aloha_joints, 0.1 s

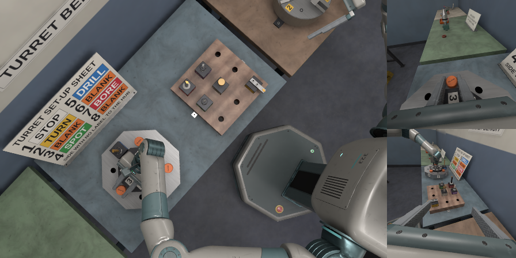R joints 10 56 33 125 -74 93 -19, 464 -386 286, 47 67 -57, 82 -57 0, 128. L joints 95 33 -121 87 -121 99 137, 700 429 92, 16 77 -62, 98 -20 0, 34. Torso joints 724. Camera 555 160 1221, 3 -6 -100, -86 -51 1
[1.664, 0.572, -2.111, 1.524, -2.111, 1.727, 2.393, 0.27, 0.167, 0.972, 0.585, 2.180, -1.297, 1.618, -0.339, 1.00, 0.724]

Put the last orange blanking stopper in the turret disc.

[1.665, 0.575, -2.106, 1.522, -2.099, 1.721, 2.381, 0.39, 0.167, 0.972, 0.585, 2.181, -1.297, 1.618, -0.339, 1.00, 0.724]
